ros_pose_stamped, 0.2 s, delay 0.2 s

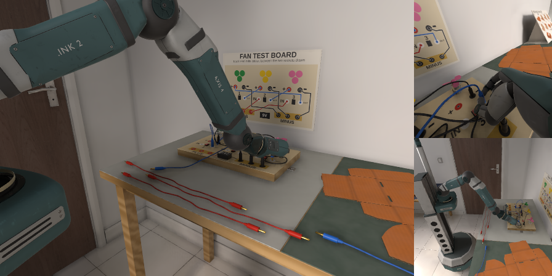R 685 -374 47, 78 14 -62, 17 -98 0, 0, tips 18 35 107, 19 56 109, 7 45 63. Base. Camera -124 -415 364, 90 30 -31, 31 -95 -3
pose: {position: {x: 0.6855, y: -0.3736, z: 0.0469}, orientation: {x: -0.896, y: -0.079, z: -0.436, w: 0.037}}
gripper: {position: 0.0002}
thumb: {thumb_x: 0.0181, thumb_y: 0.0350, thumb_z: 0.1070}
index: {index_x: 0.0188, index_y: 0.0558, index_z: 0.1092}
middle: {middle_x: 0.0067, middle_y: 0.0447, middle_z: 0.0627}
base: {forward: 0.0000, left: 0.0000, turn_left: 0.000}

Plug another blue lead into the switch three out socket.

pose: {position: {x: 0.6821, y: -0.3737, z: 0.0406}, orientation: {x: -0.914, y: -0.098, z: -0.390, w: 0.043}}
gripper: {position: 0.0005}
thumb: {thumb_x: 0.0198, thumb_y: 0.0512, thumb_z: 0.0985}
index: {index_x: 0.0217, index_y: 0.0409, index_z: 0.0987}
middle: {middle_x: 0.0067, middle_y: 0.0448, middle_z: 0.0627}
base: {forward: 0.0001, left: 0.0000, turn_left: 0.000}
